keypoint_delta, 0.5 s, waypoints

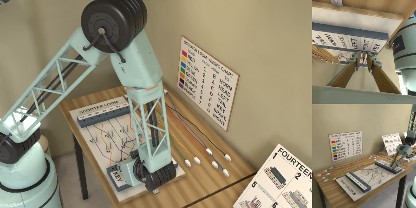R -95 955 890, -38 63 68, -87 0 -49, 24. Camera 1029, 2 59 81, 100 -4 0

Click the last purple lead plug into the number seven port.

R510434482501501499501501499
